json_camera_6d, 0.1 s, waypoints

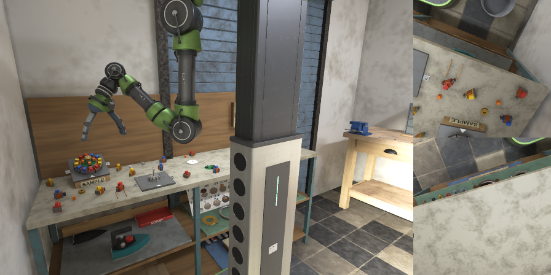R 417 -139 1357, 1 97 23, -95 8 -30, 126, tips 0 -75 146, 12 74 147, -12 74 147. L -397 -14 863, 0 97 23, -69 17 -70, 126, tips 0 75 145, 12 -74 147, -12 -74 147. Base. Camera 519, -1 -97 -23
{"right": {"position": [0.417, -0.139, 1.357], "rotation": [0.308, 0.219, -0.926, -0.951, 0.078, -0.298], "gripper": 0.126, "thumb": [0.000, -0.075, 0.146], "index": [0.012, 0.074, 0.147], "middle": [-0.012, 0.074, 0.147]}, "left": {"position": [-0.397, -0.014, 0.863], "rotation": [0.723, 0.158, -0.672, -0.691, 0.170, -0.703], "gripper": 0.126, "thumb": [0.000, 0.075, 0.145], "index": [0.012, -0.074, 0.147], "middle": [-0.012, -0.074, 0.147]}, "base": [0.000, 0.000, 0.000]}

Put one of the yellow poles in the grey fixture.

{"right": {"position": [0.417, -0.139, 1.357], "rotation": [0.300, 0.229, -0.926, -0.954, 0.069, -0.292], "gripper": 0.126, "thumb": [0.000, -0.075, 0.146], "index": [0.012, 0.074, 0.147], "middle": [-0.012, 0.074, 0.147]}, "left": {"position": [-0.397, -0.014, 0.863], "rotation": [0.726, 0.163, -0.668, -0.688, 0.182, -0.703], "gripper": 0.126, "thumb": [0.000, 0.075, 0.145], "index": [0.012, -0.074, 0.147], "middle": [-0.012, -0.074, 0.147]}, "base": [0.012, 0.003, -0.014]}
